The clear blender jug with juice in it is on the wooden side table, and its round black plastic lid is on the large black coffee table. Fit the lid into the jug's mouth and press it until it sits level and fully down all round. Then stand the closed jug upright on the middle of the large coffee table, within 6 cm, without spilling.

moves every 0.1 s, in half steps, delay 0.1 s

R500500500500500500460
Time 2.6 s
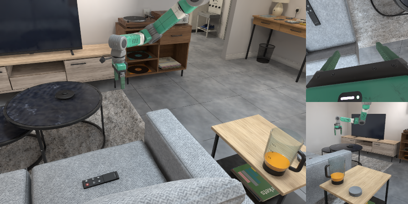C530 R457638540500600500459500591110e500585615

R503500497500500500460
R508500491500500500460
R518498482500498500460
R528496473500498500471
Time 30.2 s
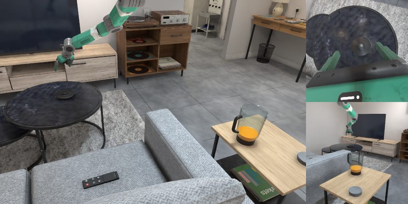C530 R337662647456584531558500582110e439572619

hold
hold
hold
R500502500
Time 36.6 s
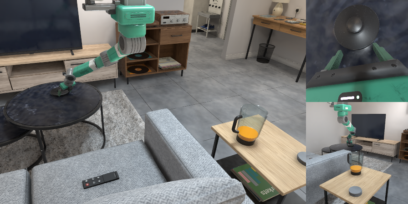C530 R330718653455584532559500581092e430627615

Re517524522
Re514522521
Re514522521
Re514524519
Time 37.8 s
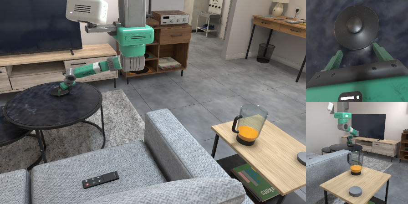C530 R330718652455584532559500581092e439642627

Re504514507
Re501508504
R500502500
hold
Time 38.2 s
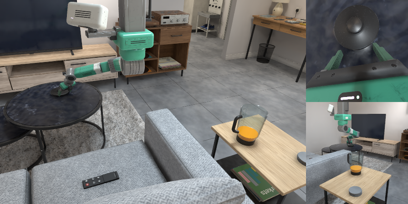C530 R330718653455584532559500581092e439644628

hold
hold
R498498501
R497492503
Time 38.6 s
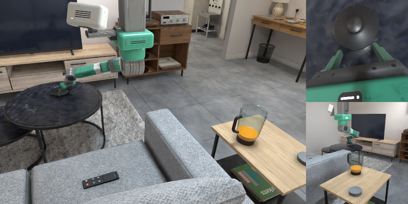C530 R330718653455584532559500581092e439644628

R490486507
R483482513
R475482520
R469484528500502500500
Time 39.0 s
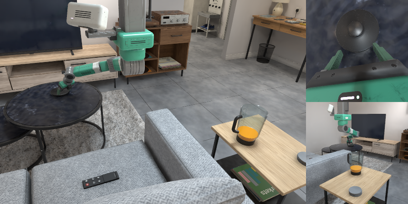C530 R328715654455584532558500581092e438643628

R462494534
R458502535
R465512529502500499500
R473516522
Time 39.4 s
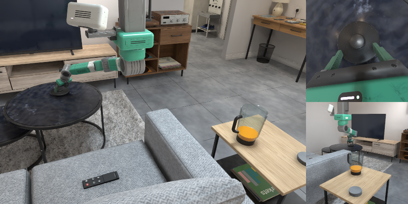C530 R320714661456584532559501581092e429642623

R484516515
R489514512
R492510507
R495508504
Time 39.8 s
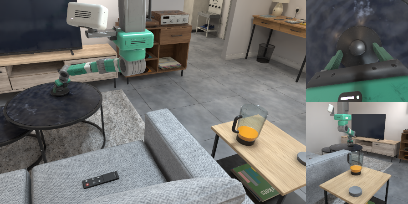C530 R317717664456584532559500581092e422643618

hold
R501504502
hold
R501502502
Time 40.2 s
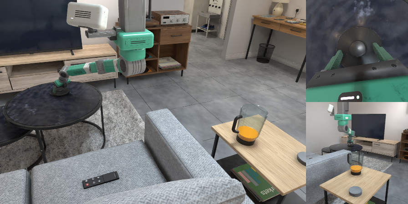C530 R316718664456584532559500581092e420643617

hold
hold
R499500504
R497498505
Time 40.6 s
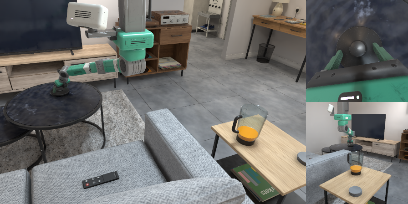C530 R316718664456584532559500581092e420643616

R497500505
R497500503
hold
hold
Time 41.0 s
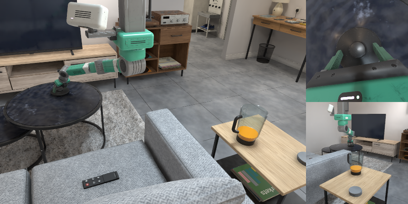C530 R316718665456584533559500581092e419643615

hold
R500500500499500498460
R500500500499500498460
R500500500500500500460
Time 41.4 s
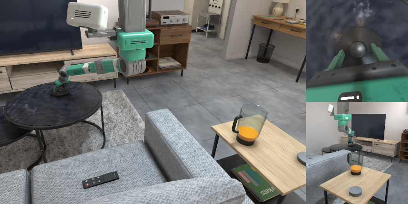C530 R316718665456584532559500581069e418643615

R501502502500500500460
R502502501500500500490
R500502500500500500490
R502500499500500500490
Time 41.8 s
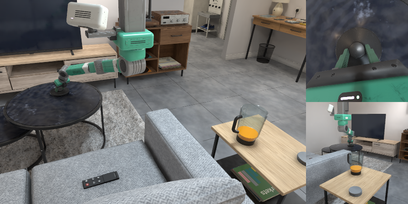C530 R316718665456584532559500581050e418643615

R500496500
R500488500
R500480500
R500470500
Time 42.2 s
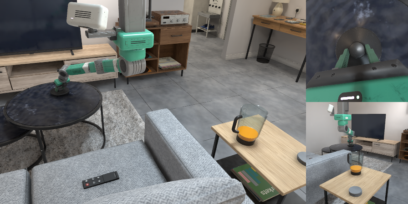C530 R316716665456584532559500581050e418642615

R500464500
R498462501
R498466501e509480516
R500474500
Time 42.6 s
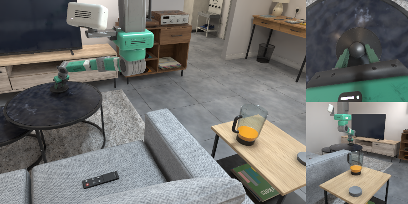C530 R316710665456584532559500581050e421640619

R501482502
R500490500
hold
hold
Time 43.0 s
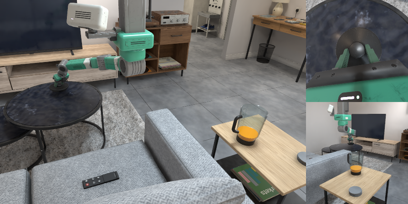C530 R316707665456584532559500581050e422637620

hold
R501498496
R502496487
R502492472
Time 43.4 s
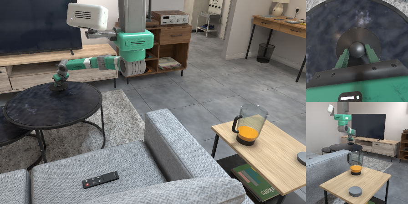C530 R316706664456584532559500581050e422637621

R504488457
R504484443500498500500
R506480427500496500500e525488520
R507476410500492500500e523484520
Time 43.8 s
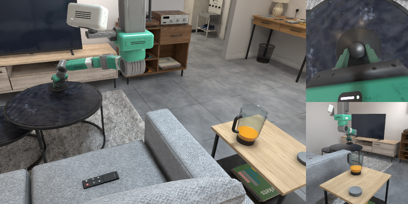C530 R317704655456584532559500581050e426637623

R509474395500490500500e524486518
R510470378498484501500e519488515
R509466368498480499500e511490509
R510464364498476499500e506486507
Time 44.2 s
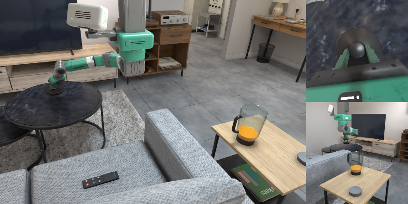C530 R319698634453583529552500586050e431634627

R511464359499470498500e499482504
R513464359500466500500e497482503
R516464356500462500500e494486500
R518464355498460501500e489484497
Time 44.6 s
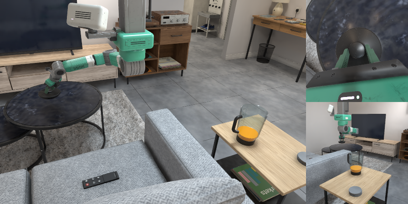C530 R321691607449584519534499594050e431631628

R519464357499458498500e484482494
R521462358499458498500e476480490
R525462357499458498500e473482487
R529462358498458501500e470482484
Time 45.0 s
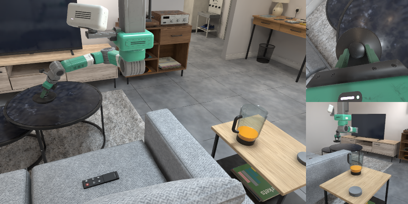C530 R326684579446584505507499600050e428628627

R531462358498458501500e465482479
R536462358498458501500e462482476
R538462360499458498500e459482472
R543460362499458498500e455480467
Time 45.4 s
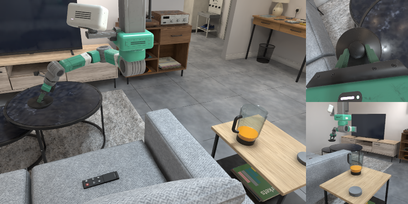C530 R332676552446584489480499598050e422624624

R548462363500458500500e454478465
R554462363498458501500e453478460
R559462368498458501500e454480457
R564462371500458500500e453482453
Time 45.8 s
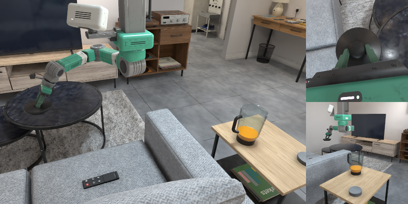C530 R344668522453584473450499587050e411619615

R568462376500460500500e455484453
R577462379499458498500e456482450
R585462384499458498500e456478448
R593464390500460500500e459480445
